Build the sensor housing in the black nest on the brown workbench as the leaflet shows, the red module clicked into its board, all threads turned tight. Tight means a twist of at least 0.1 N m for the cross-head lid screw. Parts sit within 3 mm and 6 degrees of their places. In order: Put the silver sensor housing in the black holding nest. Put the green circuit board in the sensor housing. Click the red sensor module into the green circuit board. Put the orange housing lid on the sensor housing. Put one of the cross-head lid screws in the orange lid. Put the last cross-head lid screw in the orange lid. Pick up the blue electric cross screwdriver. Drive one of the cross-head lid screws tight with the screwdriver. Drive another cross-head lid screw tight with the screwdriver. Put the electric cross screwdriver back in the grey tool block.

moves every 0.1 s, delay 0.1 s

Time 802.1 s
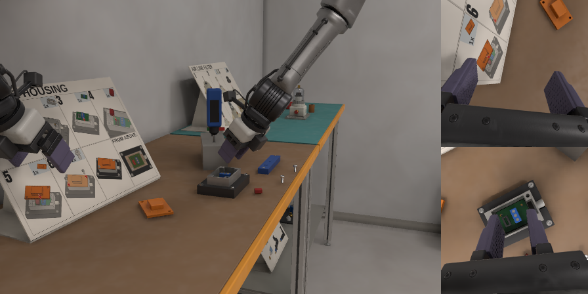C513 R507564497453578541566500575034e574459479 L423548431523579557592500462094e419466336

R522503490501532501500
R522504490502531501500
R521505490502529500500
R519509491501525500500
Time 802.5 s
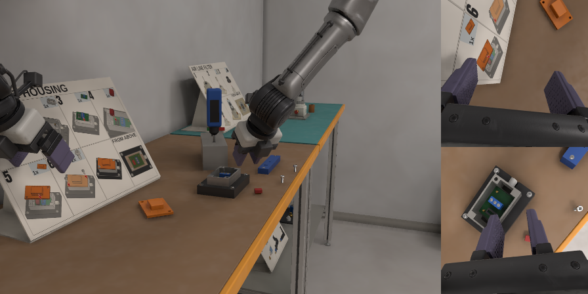C513 R517565493477577560593500536034e576464471 L423548431523579557592500462094e419466336

R514513493501519500500
R507515496501511500500
R503515499
R500509501
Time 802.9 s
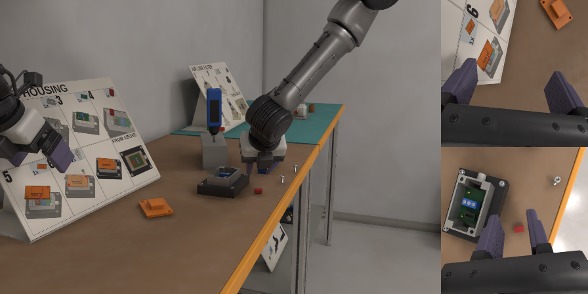C513 R523570490495576565600500508034e574469466 L423548431523579557592500462094e419466336

R500503500
hold
hold
R500506499
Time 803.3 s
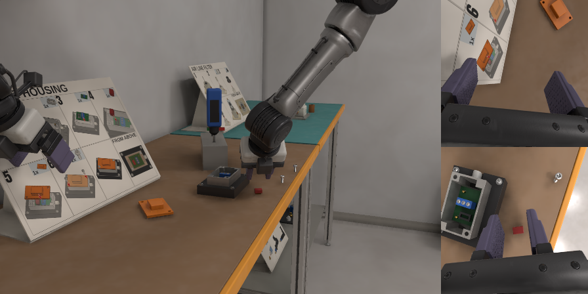C513 R523572490495576565600500508034e573471466 L423548431523579557592500462094e419466336

R500511499
R499514500
R500514501
R500512500e491507502
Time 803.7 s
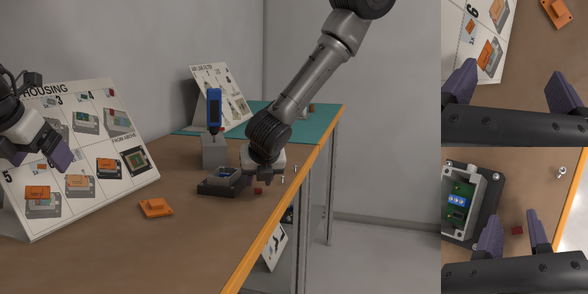C513 R523578490495576565600500508034e569474465 L423548431523579557592500462094e419466336

R500509499
hold
R500501500
hold
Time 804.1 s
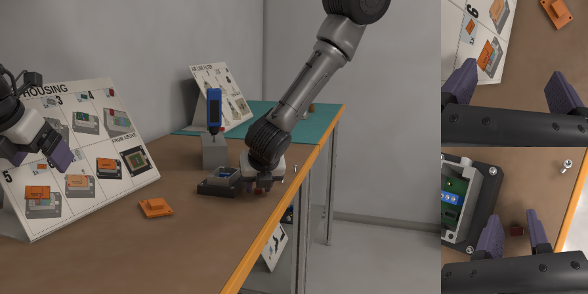C513 R523580490495576565600500508034e568475466 L423548431523579557592500462094e419466336

R500500500499500500474
R500500500
hold
hold
hold
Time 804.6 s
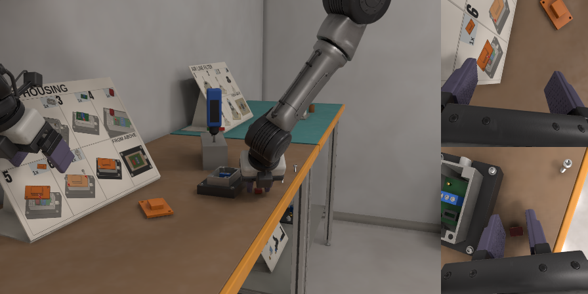C513 R523580490495576564600500508027e568475466 L423548431523579557592500462094e419466336

hold
hold
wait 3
R500494500
R499486500500501500500
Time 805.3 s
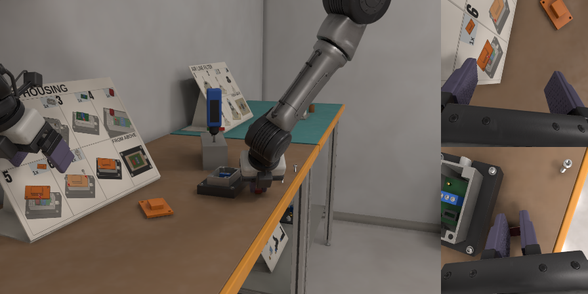C513 R523580490495576564600500508017e568475466 L423548431523579557592500462094e419466336

R496478502501503500500
R490474504500507500500
R478477508500514500500
R468483511500520500500
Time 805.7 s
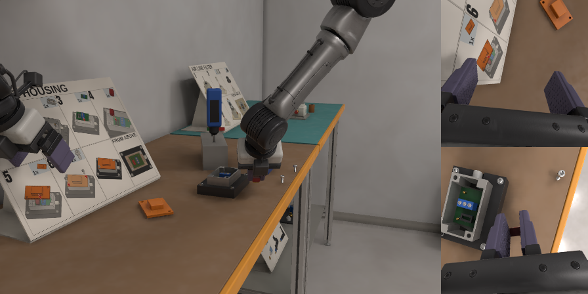C513 R521572491498576565600500502017e571471467 L423548431523579557592500462094e419466336

R464490511500521500500
R469496510500519499500
R477504508500515499500
R484511505500510500500
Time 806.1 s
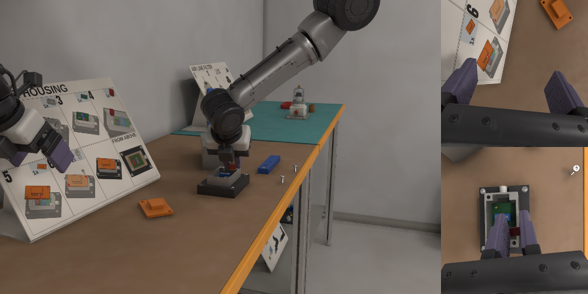C513 R508567495517576562596500474017e562478469 L423548431523579557592500462094e419466336

R492512502
R498510500500501500500
R500506500
hold
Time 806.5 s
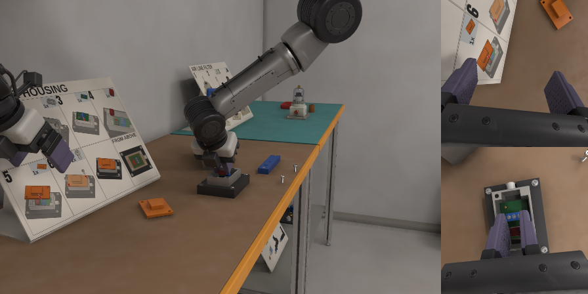C513 R503571497523576560594500465017e555483468 L423548431523579557592500462094e419466336

hold
hold
R501501500
R501502501500501500500
R500503501
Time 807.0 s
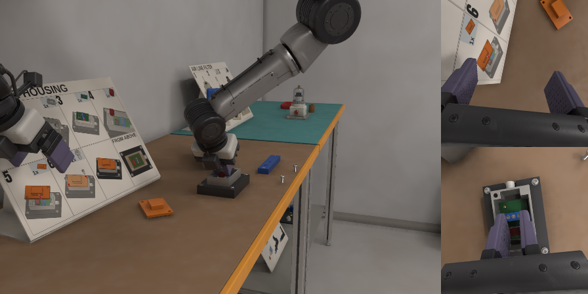C513 R504572497523576560594500465017e555483468 L423548431523579557592500462094e419466336

R500502500
R500502500
hold
R500501500
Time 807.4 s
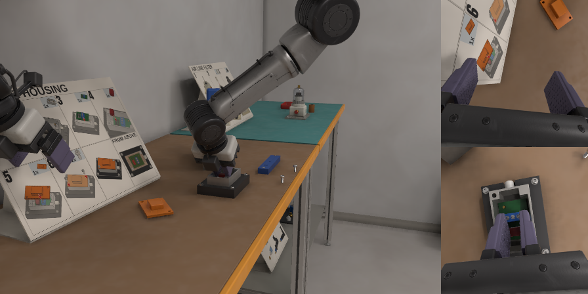C513 R504573497523576560593500464017e554484468 L423548431523579557592500462094e419466336

R500501500
hold
R500501500
hold
hold
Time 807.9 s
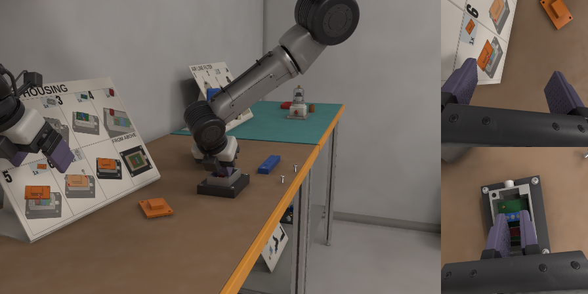C513 R504573497523576560593500464017e554484468 L423548431523579557592500462094e419466336

R500501500
R500502500
R500502500
R500503500
R500505500
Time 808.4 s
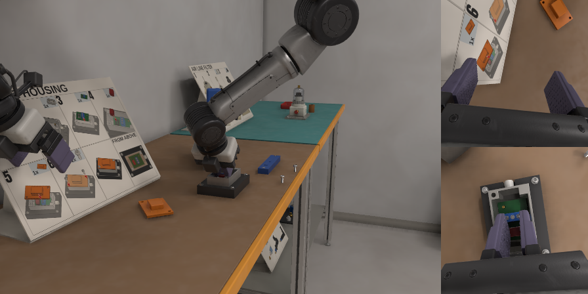C513 R504574497523576560593500464017e554484468 L423548431523579557592500462094e419466336

R500506500
hold
R500506500
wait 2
R500504500
R500502500
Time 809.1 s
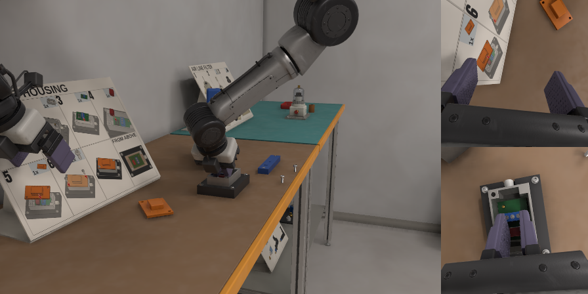C513 R503574497523576560593500464017e553484467 L423548431523579557592500462094e419466336

R500501500e500498504
R500500500499500500510
R500500500500500500505
hold
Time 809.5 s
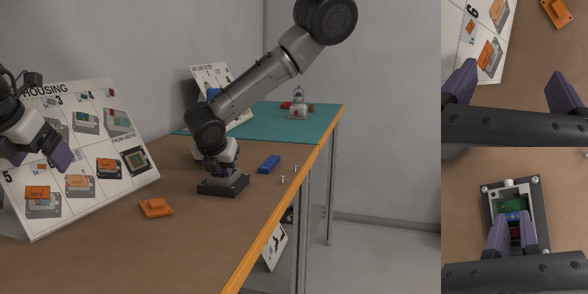C513 R503574497523577560593500464017e553484469 L423548431523579557592500462094e419466336

R500500500500500500500
hold
hold
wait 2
R500496500
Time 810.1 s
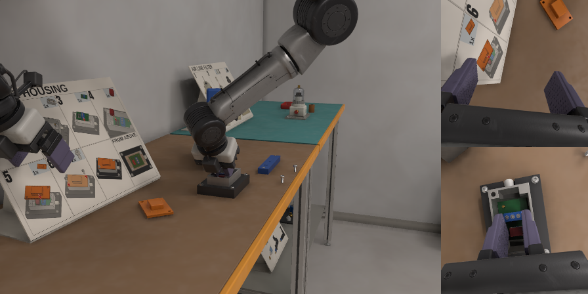C513 R503574497523576560593500464022e553484468 L423548431523579557592500462094e419466336

R500492500500500500525
R500488500
R499485500500499500500
R495481496500497500500
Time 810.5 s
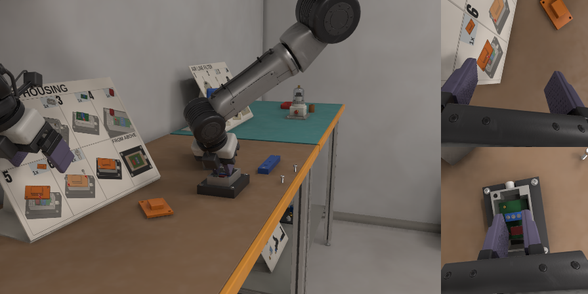C513 R503571497523577560593500464022e555483469 L423548431523579557592500462094e419466336

R488481491500493500500
R474488481499486500500
R461496471499479500500
R454502465499475500500
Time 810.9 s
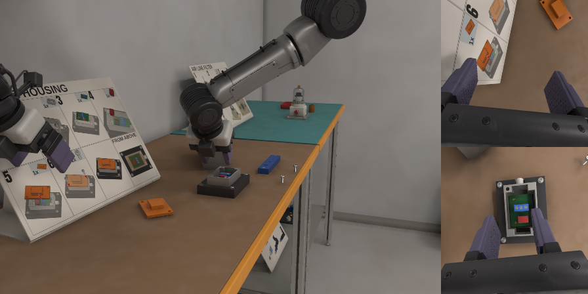C513 R498564493516577562597500475047e557481470 L423548431523579557592500462094e419466336

R454503464499475500500e479511500
R455503465499475501500e477511502
R456504466499475501500e476511501
R463508469499479500500
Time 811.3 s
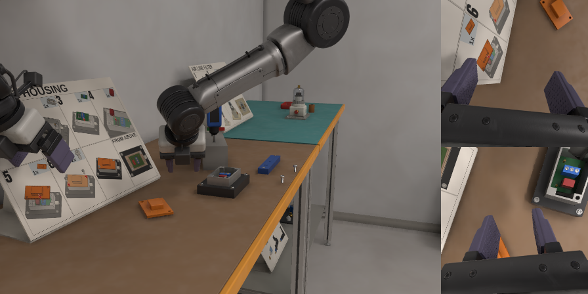C513 R478564478492578562599500512047e548486469 L423548431523579557592500462094e419466336

R470511476499484500500
R483514486499490500500
R494514494
R499509498500499500500
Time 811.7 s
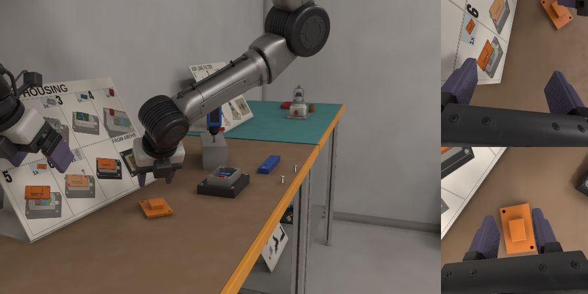C513 R465569468477578558593500536047e539490468 L423548431523579557592500462094e419466336

hold
hold
hold
R501506501
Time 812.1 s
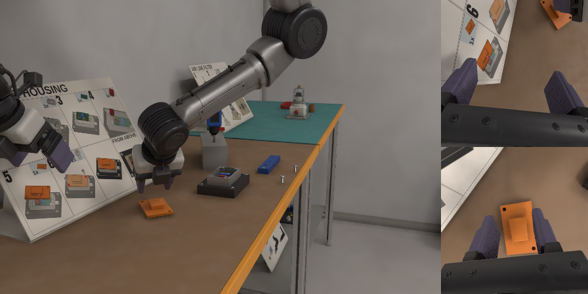C513 R464571467477578558593500537047e538491468 L423548431523579557592500462094e419466336

R500512501
R500514500
R500514500
R500512500
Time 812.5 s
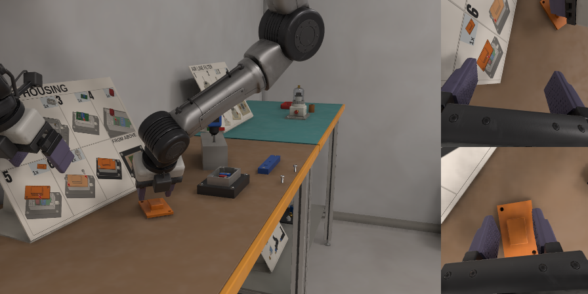C513 R464577467477578558593500537047e536492466 L423548431523579557592500462094e419466336

R500509500
hold
hold
hold
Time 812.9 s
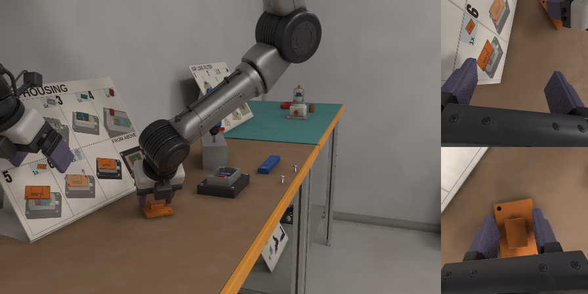C513 R464579467477578558593500537047e535493465 L423548431523579557592500462094e419466336

R500500500500500500470
hold
hold
hold
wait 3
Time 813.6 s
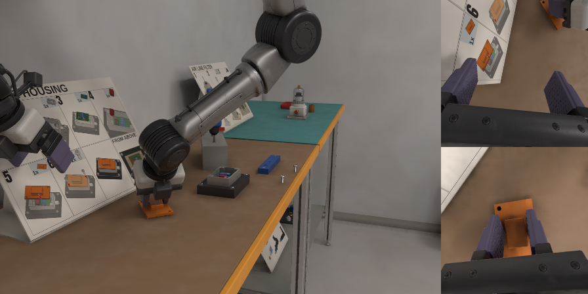C513 R464579467477578558593500537028e535493465 L423548431523579557592500462094e419466336

hold
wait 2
R500494500
R500486500
R502478501
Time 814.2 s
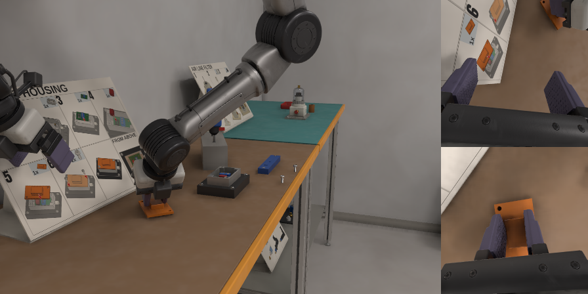C513 R464578467477578558593500537027e535493465 L423548431523579557592500462094e419466336

R505473504500502500500e513491510
R515473514500508500500e517489511
R526478524501514500500
R535486531500519500500
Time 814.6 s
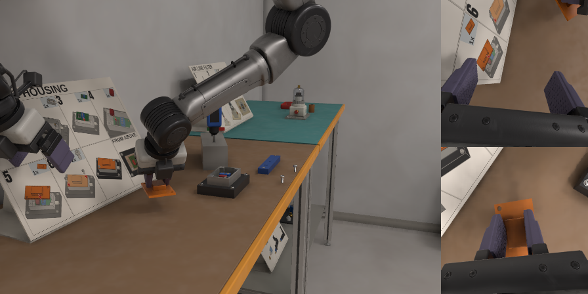C513 R467568470480579559595500532027e541489469 L423548431523579557592500462094e419466336

R539492534500521500500
R540495536501521500500
R540496534501521500500
R538497532500521500500
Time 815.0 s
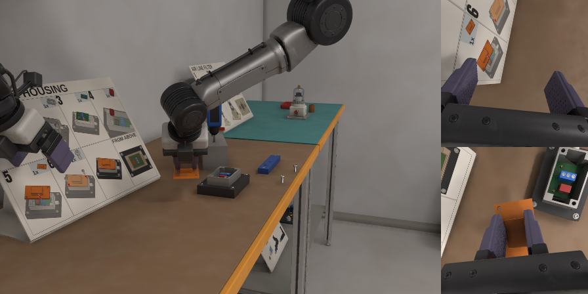C513 R484563484498578562600500503027e552483470 L423548431523579557592500462094e419466336

R534497530500519500500e513489506
R530498526500516500500
R526501523500514500500
R519507516500510500500
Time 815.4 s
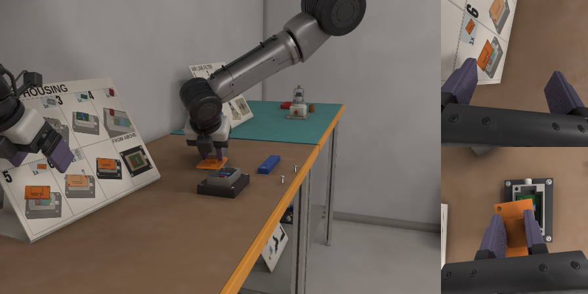C513 R499562497515578560597500475027e559479472 L423548431523579557592500462094e419466336

R511512509500506499500
R505513503500503499500
R501510501500501500500
R500505500
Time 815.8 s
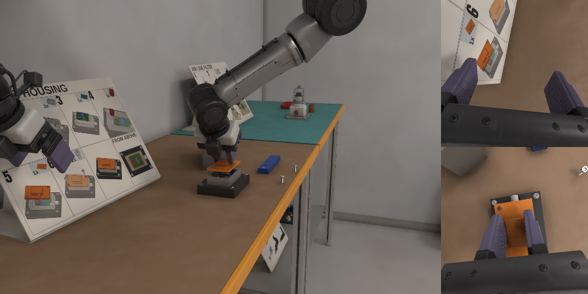C513 R505566501522578558594500465027e558479472 L423548431523579557592500462094e419466336

R500501500
hold
hold
R500501501
R500502501
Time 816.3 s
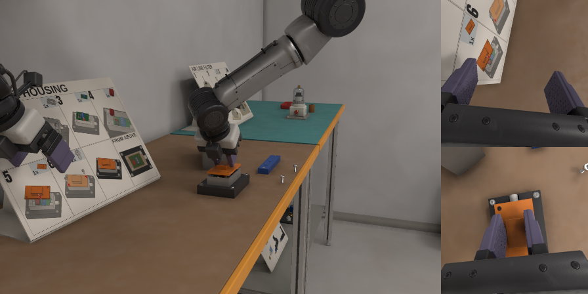C513 R505568501522578558594500465027e558480472 L423548431523579557592500462094e419466336

R500503500
hold
R500502500
R500502500
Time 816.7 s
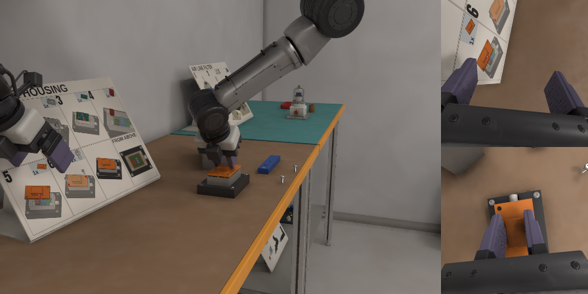C513 R505569501522578558594500465027e557480471 L423548431523579557592500462094e419466336

hold
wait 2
R500500500
R500501500500500500512
hold
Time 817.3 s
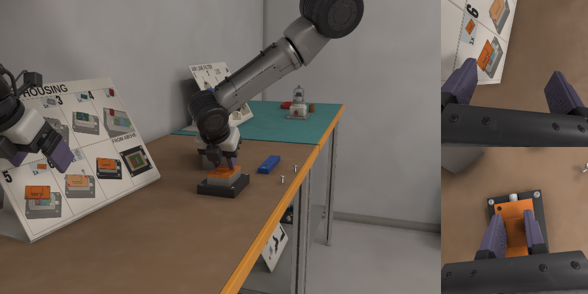C513 R505569502522578558594500465027e557480471 L423548431523579557592500462094e419466336

hold
hold
hold
hold
R500496500
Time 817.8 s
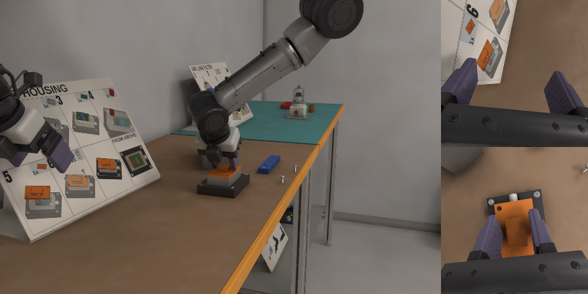C513 R505569502522578558594500465039e557480471 L423548431523579557592500462094e419466336

R500492500500500500486
R500488501
R501485501
R508486502
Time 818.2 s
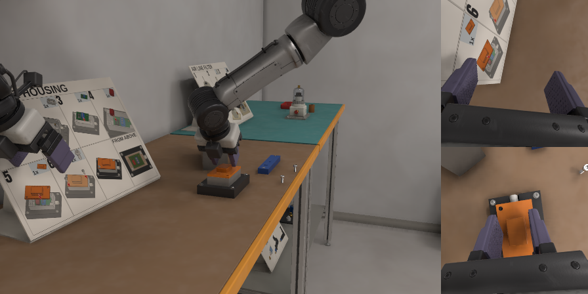C513 R505566501522578558594500465034e558479472 L423548431523579557592500462094e419466336

R516489504
R528495507
R538501510
R545505511
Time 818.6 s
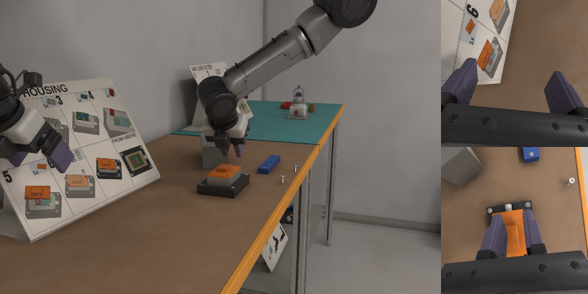C513 R511562503522578558594500465025e565474472 L423548431523579557592500462094e419466336

R546506511501499500500e520481499
R545506511
R542506511
R534510508
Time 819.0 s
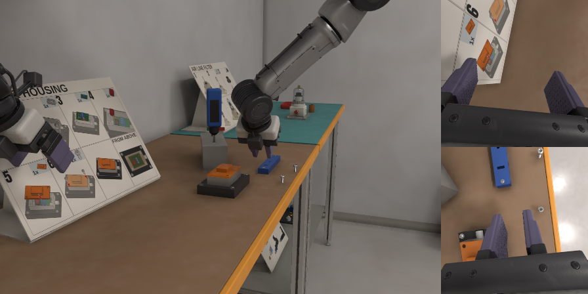C513 R531564508522578559594500466025e574466471 L423548431523579557592500462094e419466336

R525513505
R513514502
R505512501
R500507500
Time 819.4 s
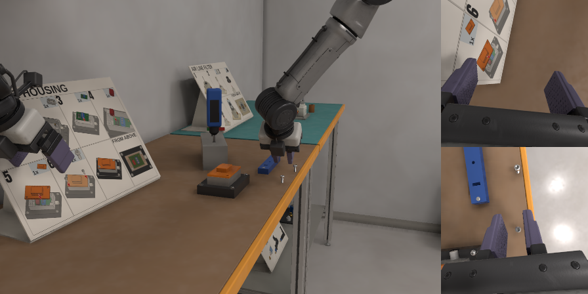C513 R543569510522578559594500466025e576465469 L423548431523579557592500462094e419466336

R500502500
hold
hold
R499505500
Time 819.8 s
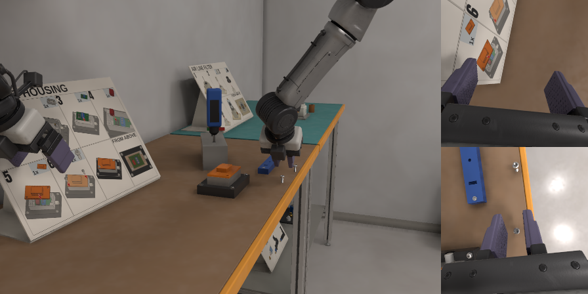C513 R543571510521578559594500466025e575466469 L423548431523579557592500462094e419466336

R498511500
R498514500
R499513500
R500511500
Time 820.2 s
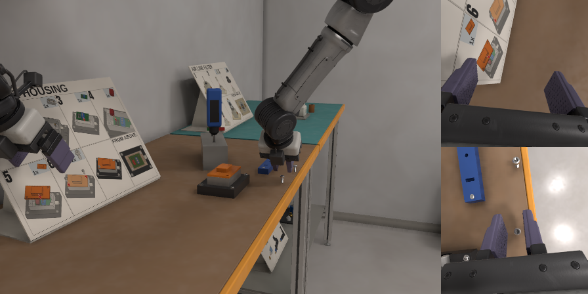C513 R542575511521578559594500466025e572469469 L423548431523579557592500462094e419466336

R499508500
R500504500
hold
hold
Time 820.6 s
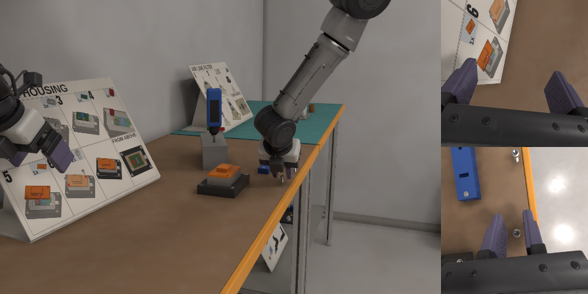C513 R542578511522578559594500466025e570472469 L423548431523579557592500462094e419466336

R500500500500500500475
hold
hold
hold
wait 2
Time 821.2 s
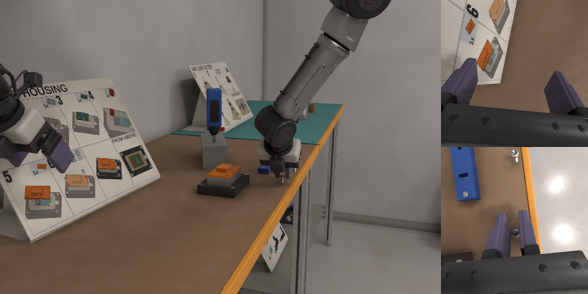C513 R542578511522578559594500465011e570472469 L423548431523579557592500462094e419466336

hold
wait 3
R500494500
R499486500
R499476500500499500500
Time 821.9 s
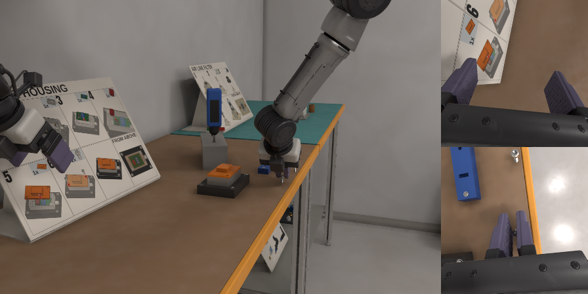C513 R542578510522578559594500466010e570471469 L423548431523579557592500462094e419466336

R496471498500497500500
R484471492500490500500
R469475484500482500500
R457484478501476500500e502496503
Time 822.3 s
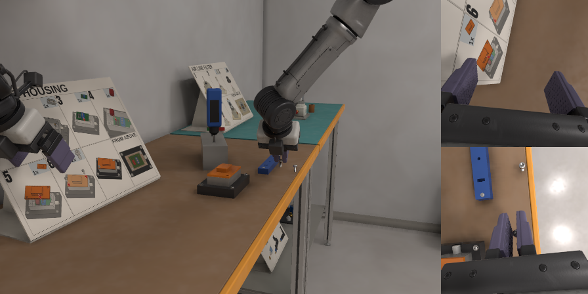C513 R539566509517578560596500472010e577464469 L423548431523579557592500462094e419466336

R453491476501473500500
R452495476500473500500
R456496476500475500500
R461498479500477500500
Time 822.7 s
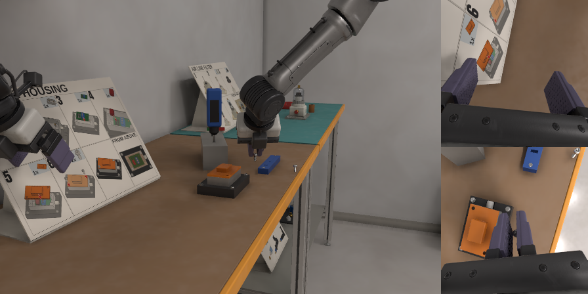C513 R520561499494578563600500509010e576464470 L423548431523579557592500462094e419466336

R467500482500481500500
R476506487500486501500
R485512491499491501500
R493513495499496500500
